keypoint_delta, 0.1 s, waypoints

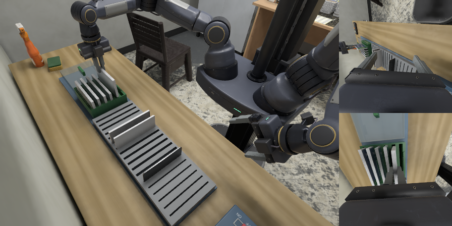R -285 498 723, 3 100 -2, 77 0 64, 10. L 219 470 346, -45 71 54, 46 70 -55, 103. Base. Camera 1449, 1 73 68, 100 -2 0

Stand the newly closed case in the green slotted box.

R496503501503499502496499496 L501500501499500498498501498 B500500500
